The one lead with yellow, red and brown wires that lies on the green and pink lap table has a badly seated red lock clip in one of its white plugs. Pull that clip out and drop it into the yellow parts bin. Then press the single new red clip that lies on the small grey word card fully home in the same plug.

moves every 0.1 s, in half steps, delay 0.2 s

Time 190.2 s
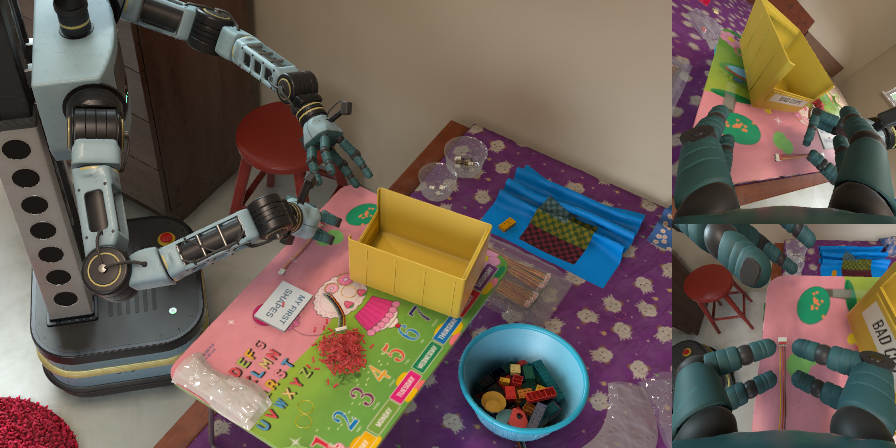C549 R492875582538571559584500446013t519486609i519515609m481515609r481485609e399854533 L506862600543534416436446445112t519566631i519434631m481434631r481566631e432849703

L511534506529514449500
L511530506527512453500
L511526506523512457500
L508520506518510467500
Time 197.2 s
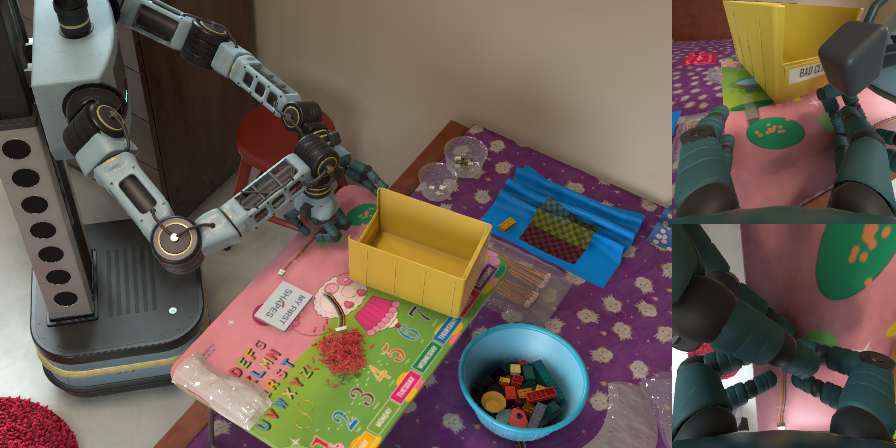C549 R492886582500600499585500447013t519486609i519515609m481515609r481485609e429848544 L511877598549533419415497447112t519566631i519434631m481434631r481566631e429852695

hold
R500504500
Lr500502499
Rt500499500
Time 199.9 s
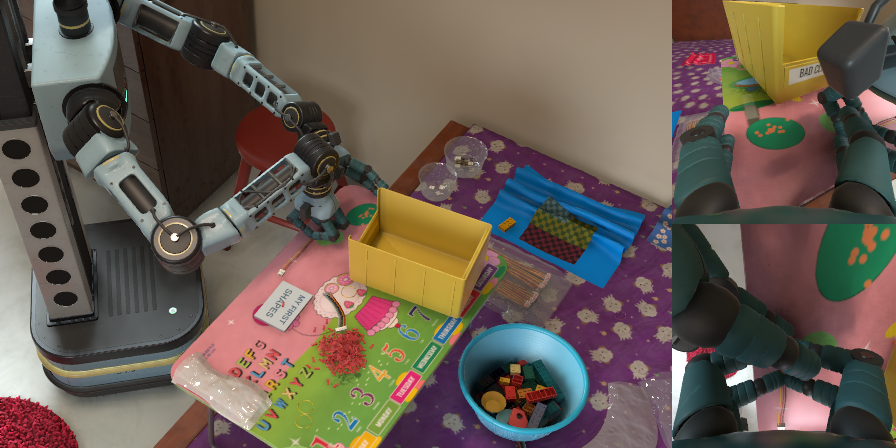C549 R492885583500600499585500447002t519491609i519509610m481506608r481494608e429848544 L511877598549533420415497447112t519566631i519434631m481434631r481566631e429852695

Rt500505497i500493495m500496497
Ri500492495r500505496
Lr500502499
Rt500506496i500491493m500495496r500506495
Lr500502498
Rt500507495i500490492m500494495r500507494
hold
Rt500508495i500489491m500493494r500508494
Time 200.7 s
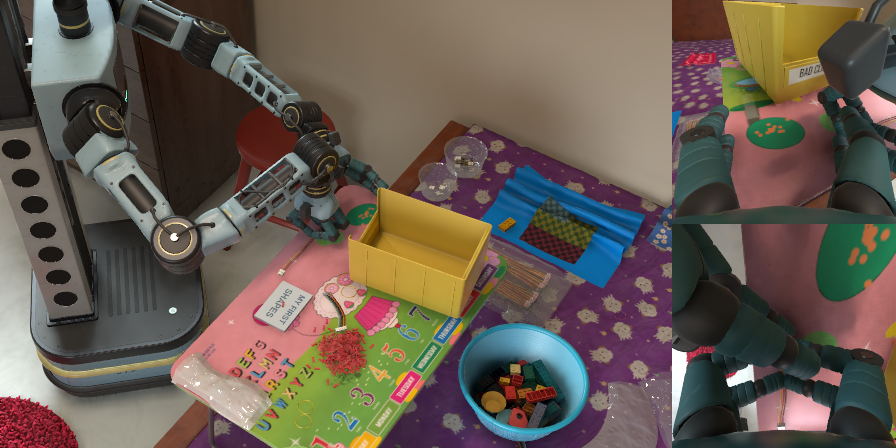C549 R492885583500600499585500447002t519491609i519509610m481506607r481495608e429848544 L511877598549533419415497447112t519566631i519434631m481434631r481566632e429852695

hold
Rt500508494i500488490m500492494r500509493
hold
Rt500509493i500486489m500491493r500510492
hold
Rt500510493i500485488m500490492
Ri500485487r500511491
Rt500510492i500484486m500489491r500511490
R500500500
Rt500511491i500483485m500488490r500512489 Lr500501500
R500498500
Rt500512491i500483484m500487489r500513488
hold
Rt500513490i500482482m500486488r500514487
hold
Rt500513489i500481481m500486487r500515486
hold
hold
R500496500
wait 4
R500494500
R500492500
Ri500480480m500485486r500515485
hold
hold
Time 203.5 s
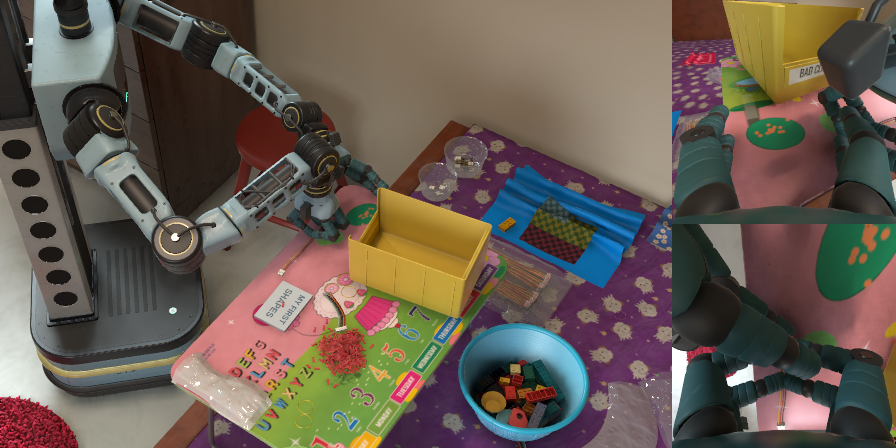C549 R492885582499600499585500447002t519491610i519509610m481505607r481496607e429848544 L511877598549533419415497447112t519566631i519434631m481434631r481566631e429852695

R499492501
R499490501
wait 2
Rt500513489i500482481r500516485
Rt500510492i500485485m500484486
hold
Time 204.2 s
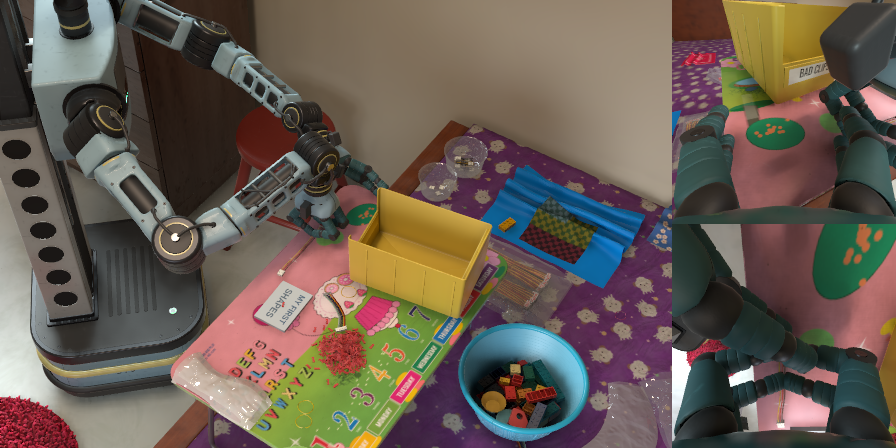C549 R492884582500600499585500447000t519495606i519504607m481505607r481496607e429848544 L511877598549533419415497447112t519566631i519434631m481434631r481567631e429852695

Lr500500501
hold
Lt500494500
Rt500508493i500487487m500486487r500514486 Lt500488502
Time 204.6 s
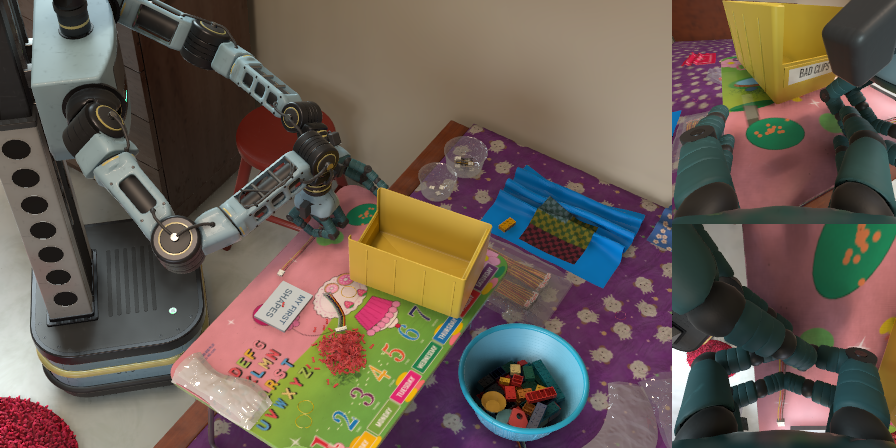C549 R492884582500600499585500447000t519495606i519504607m481505607r481496607e429848544 L511877598549533420415497447112t519566631i519434631m481434631r481567631e429852695

Rt500505496i500491492m500491492r500510491 Lt500472505
Rt500502498i500496495m500495495r500505494 Lt500470503r500500499
Rt500499501i500500499m500500499r500501499 Lt500470500
Rt500497501i500504500m500503500r500497500 Lt500473497
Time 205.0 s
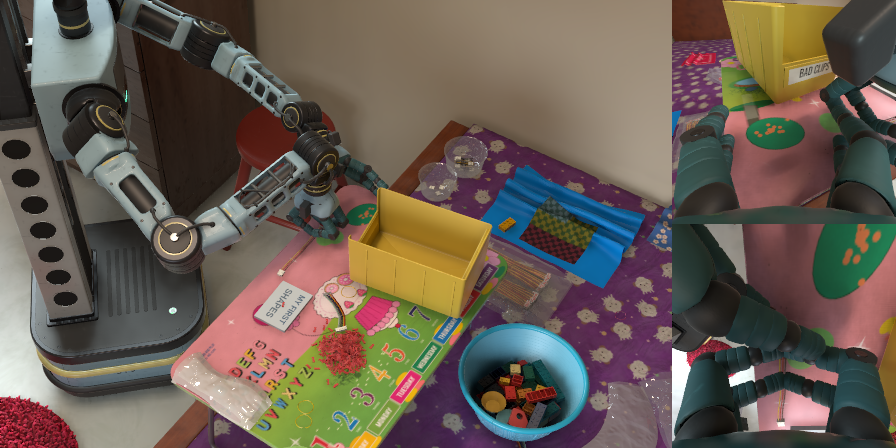C549 R492884582500600499585500447000t519495606i519505607m481505607r481495607e429848544 L511877598549533419415497447098t519548635i519434631m481434631r481567632e429852695

Rt500497501 Lt500481496
Ri500502500m500502500
Rt500502499i500497498m500498498r500503498
Rt500508495i500489492m500490492r500511492
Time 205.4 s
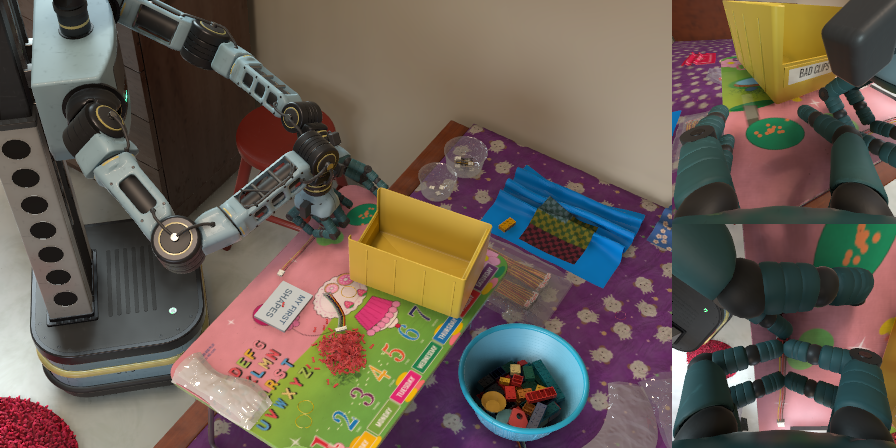C549 R492884582500600499585500447000t519492607i519508607m481508607r481493608e429848544 L511877598549533420415497447066t519517632i519434631m481434631r481567631e429852695

Rt500502502i500499502m500499502r500501502
Ri500499503
Ri500500503r500498503
Rt500499499i500500499m500501499r500499499
